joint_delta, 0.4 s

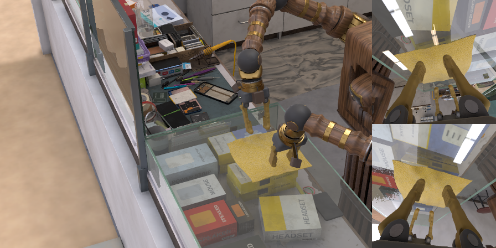R joints 122 18 58 86 -44 -57 -41, 504 -21 188, 0 34 -94, -100 0 0, 40. L joints 97 41 95 93 -73 -82 -37, 504 143 188, 0 -34 -94, 100 0 0, 40. Torso joints 319. Camera 1174 1350 1365, -24 -76 -61, -94 34 -5

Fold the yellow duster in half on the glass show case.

R478492485505489531499500 L479504484502487525482500
